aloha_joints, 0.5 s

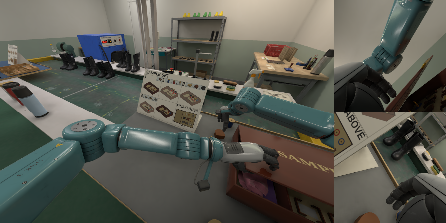R joints 88 51 -82 98 54 -76 57, 583 -284 86, -7 -6 -100, 99 -14 -6, 60, tips 15 10 124, 21 84 125, 4 84 125. L joints 83 2 -94 99 43 -4 32, 320 -268 166, -6 -73 -68, 6 68 -73, 36, tips 15 -21 124, 21 -73 125, 4 -73 125. Torso joints 291. Base. Head 0 37. Camera 161 0 489, 80 0 -60, 0 -100 0
[1.451, 0.035, -1.640, 1.720, 0.747, -0.075, 0.557, 0.38, 0.015, -0.021, 0.124, 0.021, -0.073, 0.125, 0.004, -0.073, 0.125, 1.529, 0.883, -1.423, 1.710, 0.937, -1.319, 0.994, 0.62, 0.015, 0.010, 0.124, 0.021, 0.084, 0.125, 0.004, 0.084, 0.125, 0.291, 0.000, 0.000, 0.000, 0.001, 0.649]

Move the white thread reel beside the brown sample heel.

[1.454, 0.033, -1.641, 1.719, 0.749, -0.077, 0.559, 0.36, 0.015, -0.023, 0.124, 0.021, -0.073, 0.125, 0.004, -0.073, 0.125, 1.566, 0.910, -1.382, 1.700, 1.019, -1.316, 0.885, 0.60, 0.015, 0.011, 0.124, 0.021, 0.083, 0.125, 0.004, 0.083, 0.125, 0.291, 0.000, 0.000, 0.001, 0.003, 0.648]
